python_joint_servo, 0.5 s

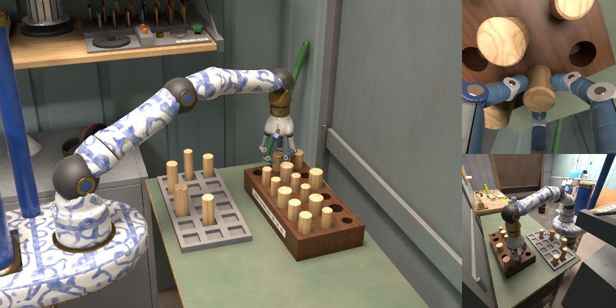R joints -18 60 -15 41 13 79 -111, 678 142 110, 0 -1 -100, -49 87 -1, 28, tips 0 -22 146, 20 11 146, -18 11 146. Torso joints 591. Base. Camera -35 -1300 989, 32 82 -48, 93 -36 0
arm.servo_j([-0.316, 1.055, -0.254, 0.722, 0.219, 1.383, -1.931])
arm.gripper.move(0.028)
arm.move_thumb(0.000, -0.022, 0.146)
arm.move_index(0.020, 0.011, 0.146)
arm.move_middle(-0.018, 0.011, 0.146)
torso.move(0.591)
base.move(0.000, 0.000, 0.000)

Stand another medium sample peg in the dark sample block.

arm.servo_j([-0.336, 1.062, -0.309, 0.729, 0.268, 1.377, -1.940])
arm.gripper.move(0.014)
arm.move_thumb(0.000, -0.015, 0.144)
arm.move_index(0.010, 0.006, 0.142)
arm.move_middle(-0.008, 0.006, 0.142)
torso.move(0.590)
